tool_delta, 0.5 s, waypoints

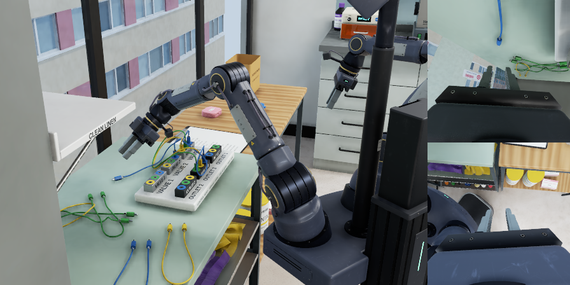R 404 576 1654, -37 93 6, 17 0 99, 30. L -297 687 1493, -68 67 -31, 50 11 -86, 28. Base. Camera 788, 0 40 92, 100 1 0

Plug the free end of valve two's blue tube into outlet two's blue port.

R500500500 L527492544497496514500 B500500500
